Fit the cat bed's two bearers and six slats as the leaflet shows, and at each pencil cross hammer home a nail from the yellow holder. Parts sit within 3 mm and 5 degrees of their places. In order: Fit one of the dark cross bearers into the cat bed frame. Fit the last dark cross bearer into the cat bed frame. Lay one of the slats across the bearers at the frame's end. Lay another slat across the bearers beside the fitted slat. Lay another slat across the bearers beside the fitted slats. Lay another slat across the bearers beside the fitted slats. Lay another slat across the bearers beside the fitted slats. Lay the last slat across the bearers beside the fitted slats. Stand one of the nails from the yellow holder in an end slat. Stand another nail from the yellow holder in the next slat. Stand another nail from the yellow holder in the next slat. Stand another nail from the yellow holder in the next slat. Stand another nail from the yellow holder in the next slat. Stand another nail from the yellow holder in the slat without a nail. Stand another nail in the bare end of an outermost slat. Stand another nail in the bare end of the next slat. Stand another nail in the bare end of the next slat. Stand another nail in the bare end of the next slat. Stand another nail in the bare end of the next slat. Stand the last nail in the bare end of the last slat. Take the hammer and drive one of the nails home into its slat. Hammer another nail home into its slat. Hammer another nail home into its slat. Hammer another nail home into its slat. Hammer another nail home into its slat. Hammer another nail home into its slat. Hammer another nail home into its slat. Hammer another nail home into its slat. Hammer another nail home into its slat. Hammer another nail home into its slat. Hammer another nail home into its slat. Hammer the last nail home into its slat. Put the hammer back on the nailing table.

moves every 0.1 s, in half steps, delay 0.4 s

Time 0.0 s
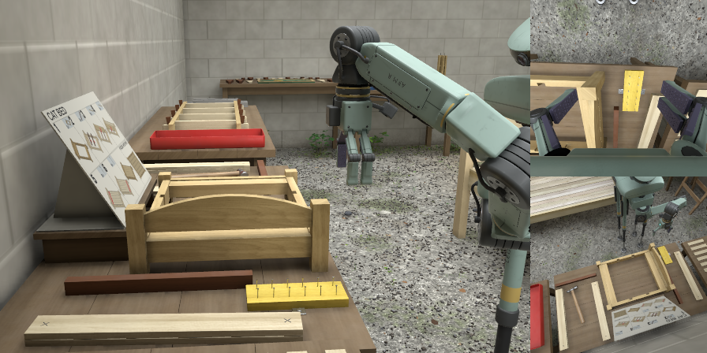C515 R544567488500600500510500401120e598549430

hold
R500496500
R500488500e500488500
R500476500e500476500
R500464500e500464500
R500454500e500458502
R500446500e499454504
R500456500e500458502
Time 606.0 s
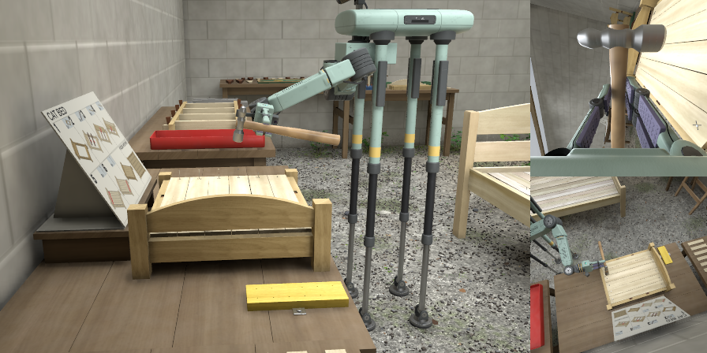C515 R502572617505508400487599507022e581525687

R486572510499502482500
R508374475493500543500
R515438492501498516500
R494624527506500460500
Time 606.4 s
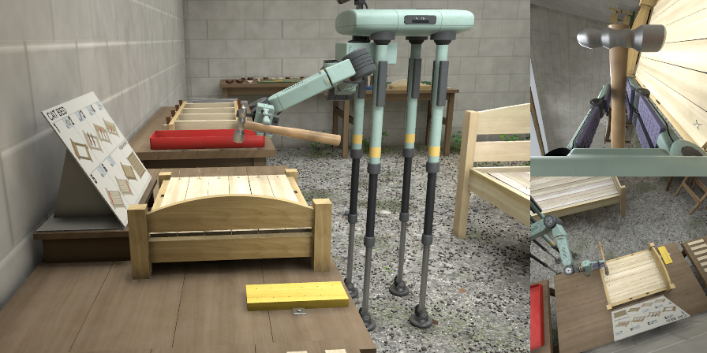C515 R503572617505508400487599507022e581525687

R486572510501502482500
R508372475493500541500e551458512
R515438492500500514500
R494626527505500458500
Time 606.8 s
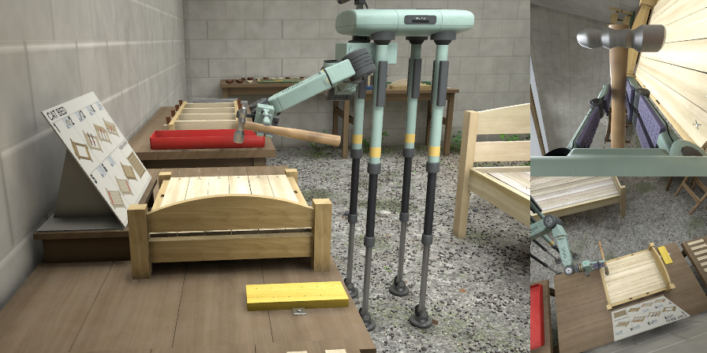C515 R503572617505508400487599507022e581525687

R486566510501500484500
R508370475493500543500
R515438492499500516500
R494624527506500460500
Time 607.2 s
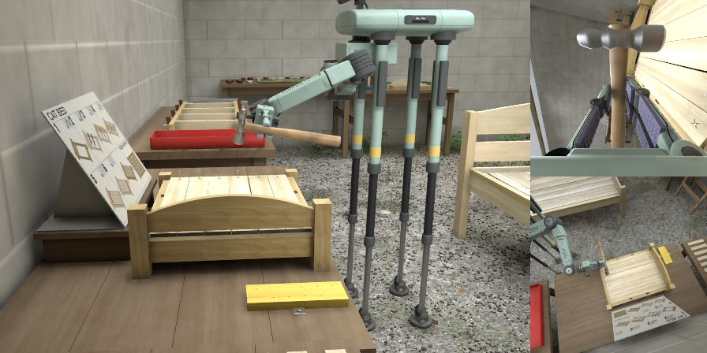C515 R503573617505507400488599507022e581526687

R486570510501502482500
R508368475493500541500
R515438492502500514500
R493630529507500459500
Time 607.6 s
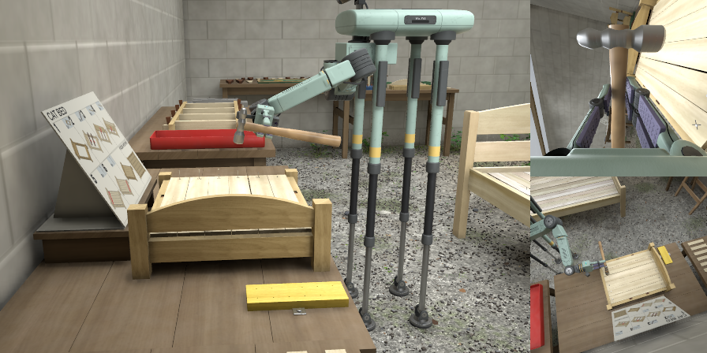C515 R503573617505507400488599507022e581526687

R488570510499500484500
R508372475491500543500
R514434490499500516500
R493630529507500459500
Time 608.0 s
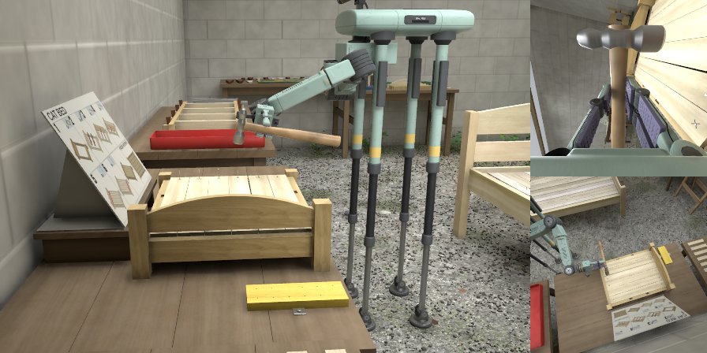C515 R503573617505508400488599508022e581525687

R486570512501502482500
R508354473493500545500
R512364490500500526500
R485528530505500470500
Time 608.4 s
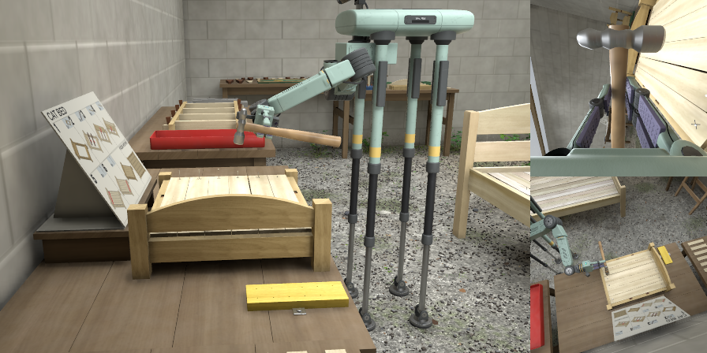C515 R503573617505508400488599507022e581525687

R468612533503502456500
R488568514499500482500
R506518503
hold
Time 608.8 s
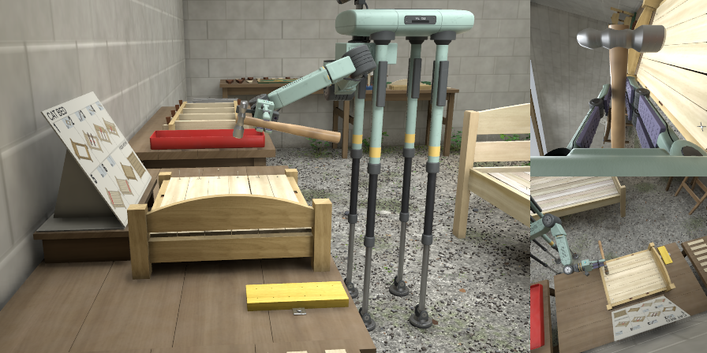C515 R502565617505508400484599507022e581523688

hold
R500498502500500500500
hold
hold
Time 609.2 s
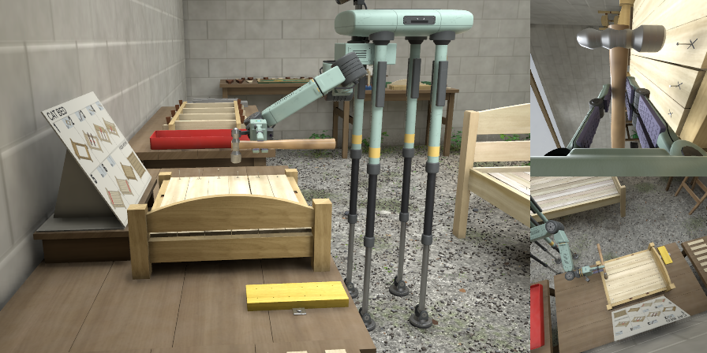C515 R499578620506507400499600506022e574528686

R512422478497494534500
R522378463493488554500
R510508489499490508500
R487668528506498452500
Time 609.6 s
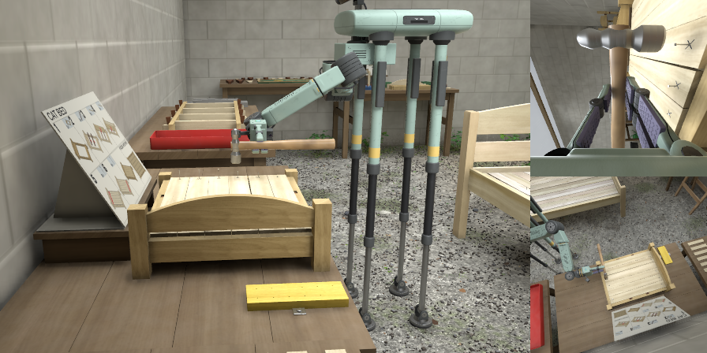C515 R499578620505507400499600507022e574528686

R488566512499502484500
R510364475493500541500
R511442492502500512500
R492628527507500459500
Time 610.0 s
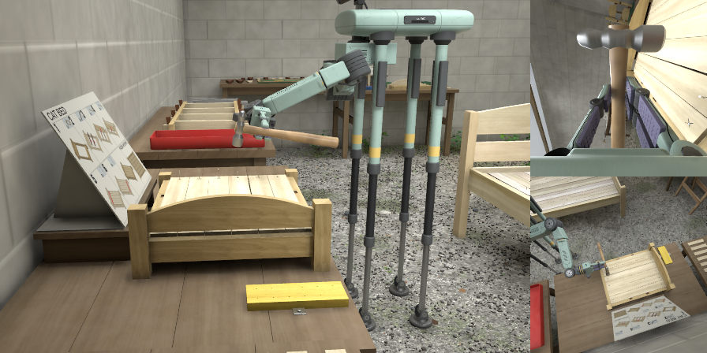C515 R502575617511508401488599507022e577526687

R486566512499502484500
R508374477493500541500
R513440492502500514500
R494622525506500460500
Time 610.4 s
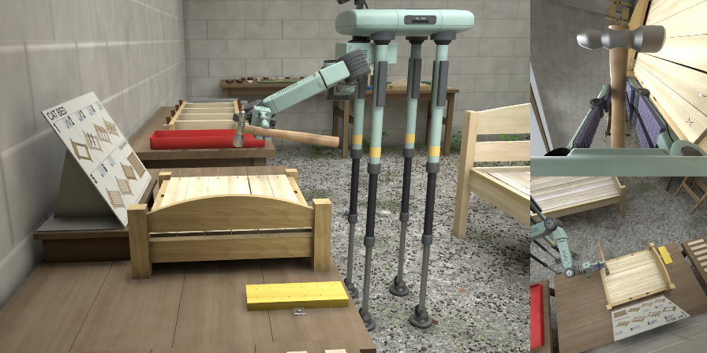C515 R502574617511509401488599507022e577526686

R486568510501502484500
R506368475491500543500
R513438492502500514500
R493630529507500459500
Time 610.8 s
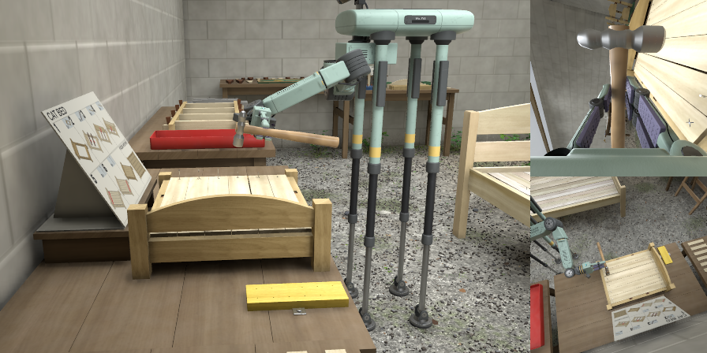C515 R502575617511509401488599507022e577526687

R486568510501502484500
R508370475493500541500
R513440494502500512500
R494628527505502458500
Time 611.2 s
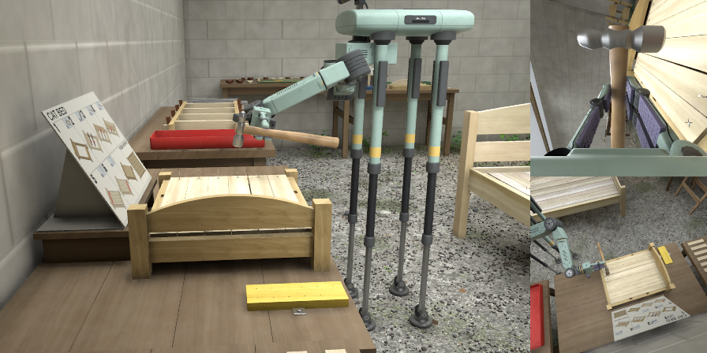C515 R502575617511509401487599507022e576527686

R484568510499502484500
R508370475493500541500
R513438494502500512500
R494622527506500460500
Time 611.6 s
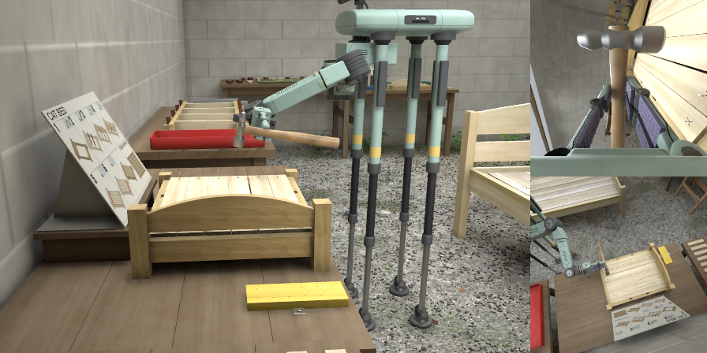C515 R502575617511509401488599507022e576526686

R486568510501502484500
R506360475493500543500
R510366489500500526500
R485524528505500470500
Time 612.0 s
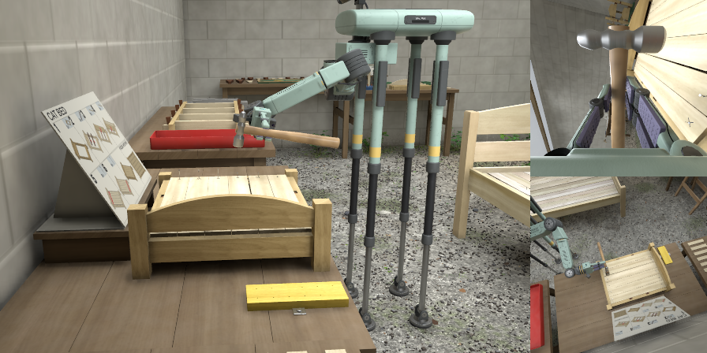C515 R502575617511508401488599507022e576526687

R470612534503502456500
R485568516499500480500
R506518503
R502506500
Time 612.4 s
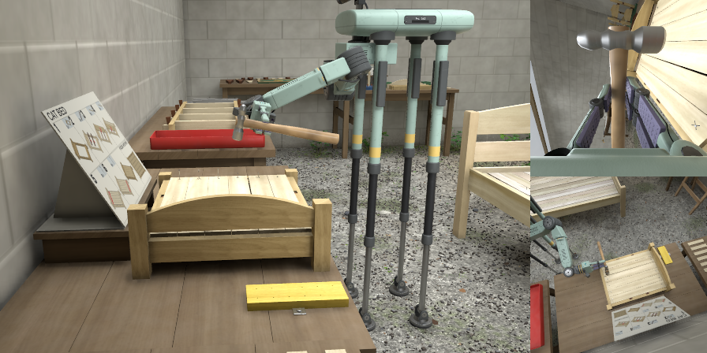C515 R502566617510508401483598506022e577524687

hold
hold
hold
hold
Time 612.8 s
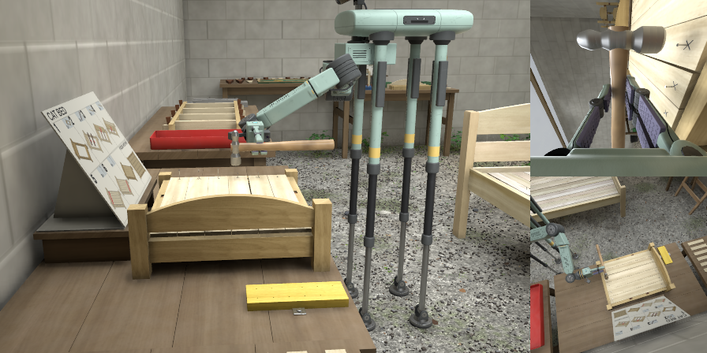C515 R499579620511507401499600507022e569530686

R514498502
R530498503
R554498505
R566500504500498500500
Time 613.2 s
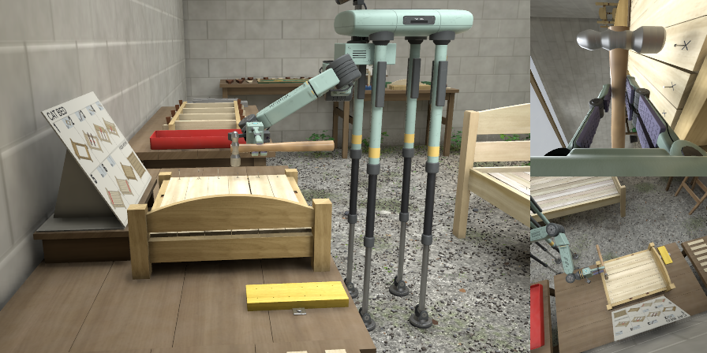C515 R498580620511507401499600507022e569530686

R560500504
R542500503
R520500501498498502500
hold
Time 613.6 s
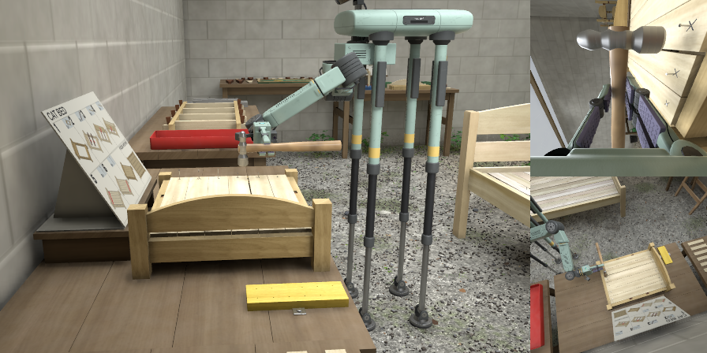C515 R506580621511507401499600507022e574528686

R500498500
hold
hold
hold
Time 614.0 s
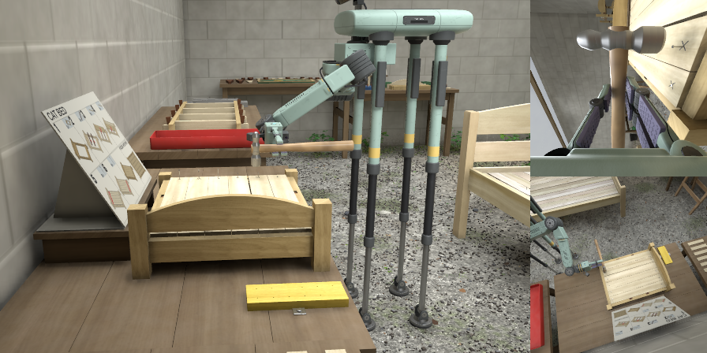C515 R513580621512507401499600507022e581526687

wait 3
R546440491496500524500e563470514
R590388484495500546500e633460529
R559448487496500526500e588506510
R457610503502498472500e436586468
R413658512503500454500
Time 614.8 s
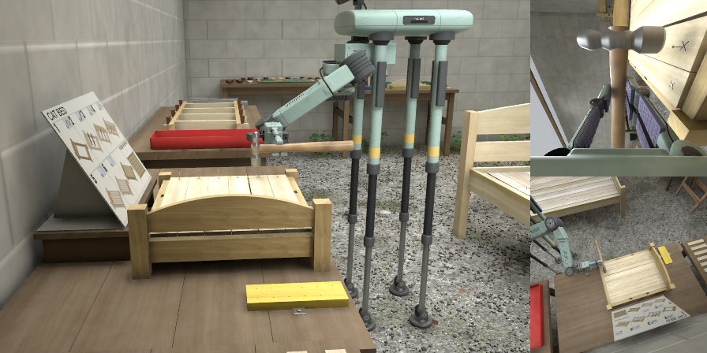C515 R514580621512507401498600507022e581526687

R493500503498500502500
R584356493497502544500
R533448495500502512500
R432628509504500460500
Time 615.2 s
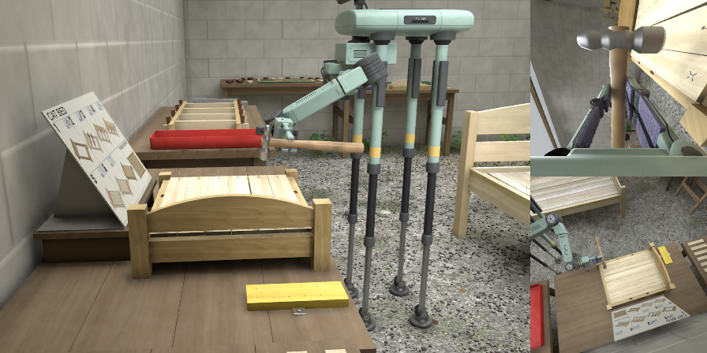C515 R517584620513508401496600507022e591529687

R436610510501500470500
R541416496494500527500e570460521
R578374494502502537500
R489522502504502488500
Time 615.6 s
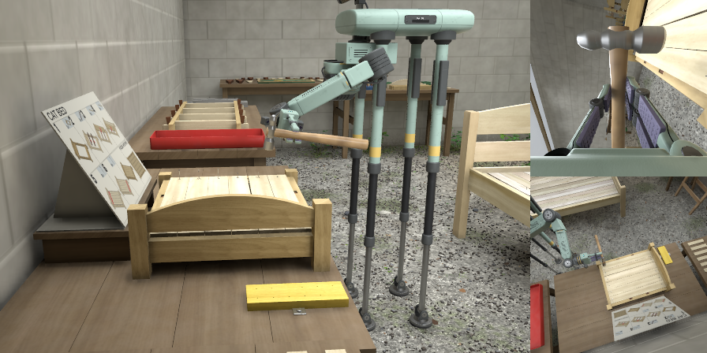C515 R521576620511509401488599507022e596525689

R411654514508502453500
R471544505502502486500
R578360492495500544500
R556416495500502522500
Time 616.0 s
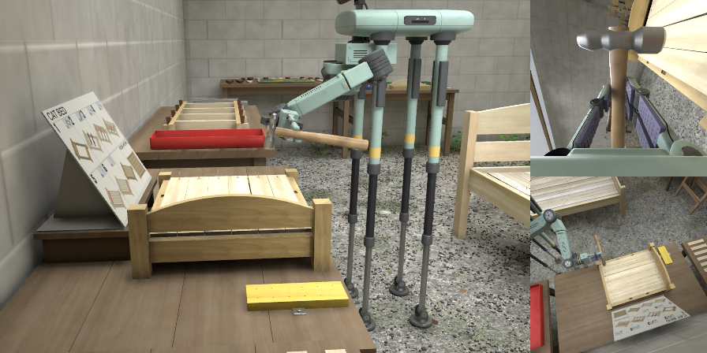C515 R525570619512506401481598504022e596526689

R446600508503500468500e415560476
R420634509
R518460499496500514500
R586362495499504542500
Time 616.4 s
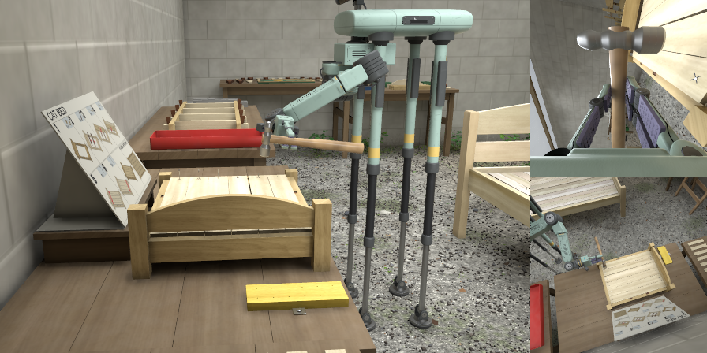C515 R525569619512507401481598504022e593527688

R518474499499502504500
R415648513507500455500
R444590507504500474500
R558392495495500532500e589444526
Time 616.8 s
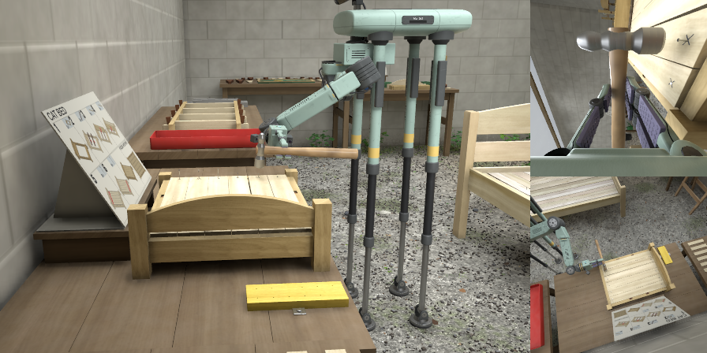C515 R521576619513506401486599504022e587531686

R578378494
R479540505503502482500
R409658512508502451500
R475536504502502490500
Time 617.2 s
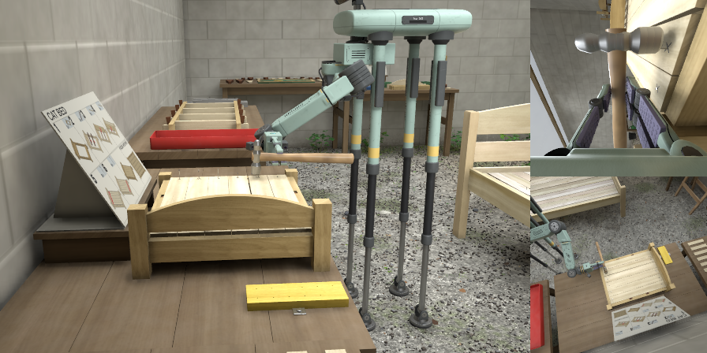C515 R516584620513506401493600505023e581534685

R580358493495500544500
R554416494499502522500
R450592506503500468500
R417644511503498458500
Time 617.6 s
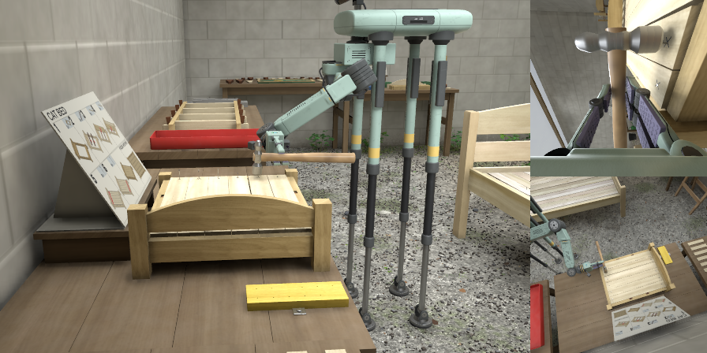C515 R513588620513505401499600505024e583533685

R508478501496500510500e519492505
R588360494501502543500e628420537
R529456497501502508500e537474510
R421638510507502455500e385576472
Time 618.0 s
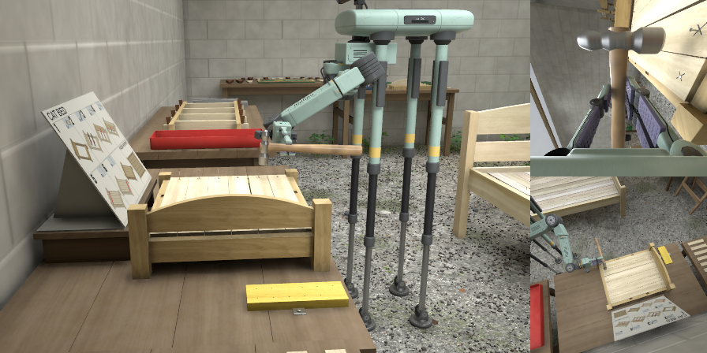C515 R516587620512508401498600508023e589529687

R434608510505502468500
R545414497496500528500
R586364493504504539500
R502500500503502494500
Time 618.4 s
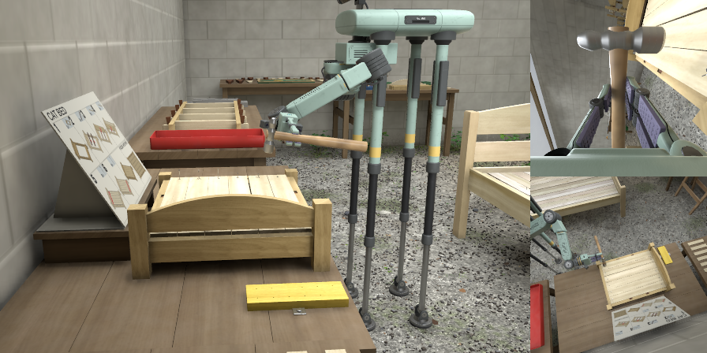C515 R521579620512507401489599506022e594526688

R411656512508502451500
R452576507503502478500
R566378492494500538500e601436528
R576380492503502533500
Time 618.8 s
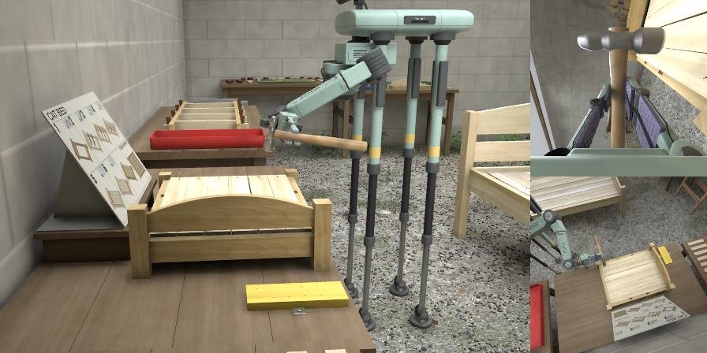C515 R525571620512506401481598504022e595525689

R479542505503500484500
R409658514504500452500
R475538504498500489500
R578360492495500544500
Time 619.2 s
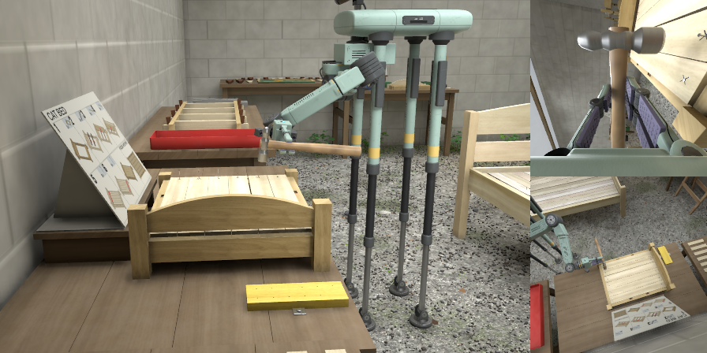C515 R523573619511507401482598505022e590528687

R562406494500502528500
R459576506504502474500
R411654512507502455500
R496498501498500502500e504502501
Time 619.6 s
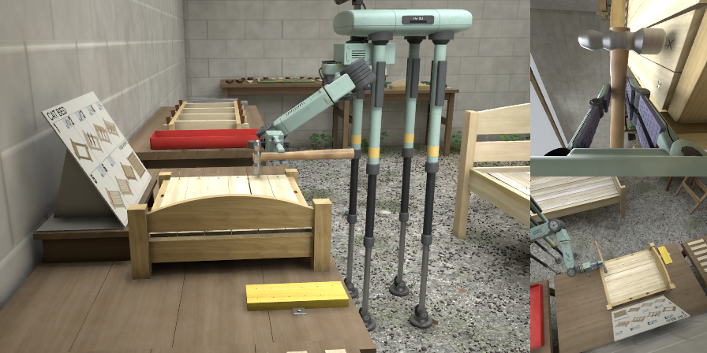C515 R517583620513506401492600505023e582533685

R586356493499502544500e630420537
R547430495501500518500
R438612510506502462500
R417638513506502460500
